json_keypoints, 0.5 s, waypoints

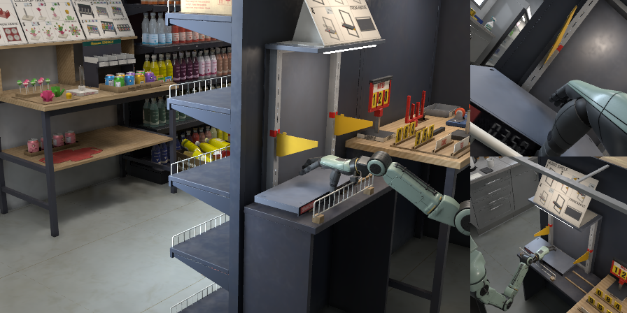R 124 702 57, 14 54 -83, 22 80 56, 115, tips 17 -27 141, 27 125 149, 5 126 150, -16 126 146. Base. Camera -1874 183 755, 88 37 -28, 39 -92 1
{"arm": {"points": [106.6, 636.9, 156.3, 108.9, 647.6, 19.0, 139.0, 755.6, 94.5], "thumb": [16.5, -27.4, 140.8], "index": [27.0, 125.3, 149.0], "middle": [5.0, 125.9, 149.9], "ring": [-15.9, 126.3, 145.8]}, "base": [0.0, 0.0, 0.000]}

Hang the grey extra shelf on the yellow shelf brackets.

{"arm": {"points": [105.1, 633.0, 164.0, 110.4, 654.8, 28.1, 139.0, 756.3, 112.8], "thumb": [23.3, 8.0, 152.4], "index": [27.0, 125.4, 149.0], "middle": [5.0, 126.0, 149.9], "ring": [-15.9, 125.6, 145.8]}, "base": [0.1, 0.0, 0.000]}
